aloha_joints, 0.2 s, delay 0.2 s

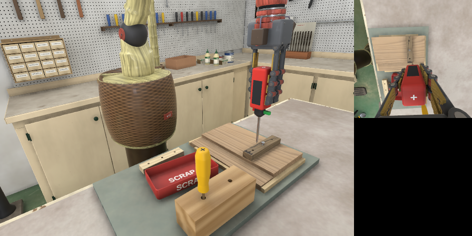R joints 11 32 6 90 -2 50 98, 669 -131 252, 2 -4 -100, 96 -29 3, 41. Torso joints 405. Base. Camera 821 -686 435, -58 71 -41, 79 61 -7
[0.192, 0.561, 0.102, 1.577, -0.043, 0.875, 1.705, 0.31, 0.405, 0.000, 0.000, 0.000]

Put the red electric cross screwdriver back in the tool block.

[0.349, 0.613, 0.089, 1.485, -0.047, 0.925, 1.558, 0.24, 0.405, 0.000, 0.000, 0.000]
